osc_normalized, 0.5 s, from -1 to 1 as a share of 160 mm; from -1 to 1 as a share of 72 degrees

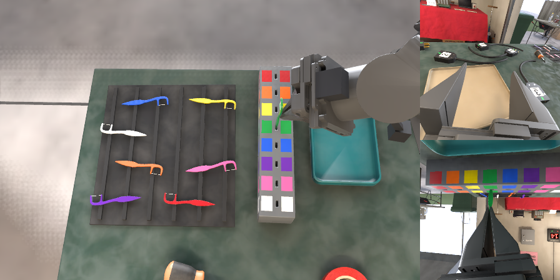R 291 -261 83, 78 -21 -59, 12 97 -19, 2. L 270 371 135, 89 -45 -9, -46 -89 -3, 75. Camera 386 -32 582, 3 -38 -93, -100 7 -6

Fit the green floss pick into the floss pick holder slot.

[0.008, 0.009, -0.053, -0.001, 0.003, 0.008, 1.00, 0.000, 0.000, 0.000, 0.000, 0.000, 0.000, -1.00]
